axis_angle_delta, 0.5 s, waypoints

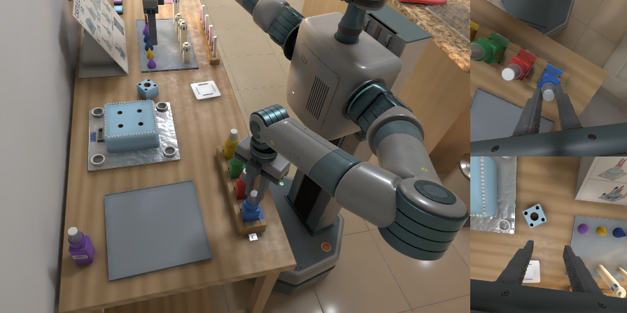R 458 -498 1068, 0 0 -100, -26 -96 0, 56. L 416 203 994, -1 0 -100, -42 91 0, 25. Base. Camera 768 632 1767, -35 -55 -75, -89 45 9

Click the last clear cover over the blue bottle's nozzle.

right position: 0.0 0.0 0.0
left position: 0.0 0.0 1.0; gripper: 0.0
base: 0.0 0.0 0.0
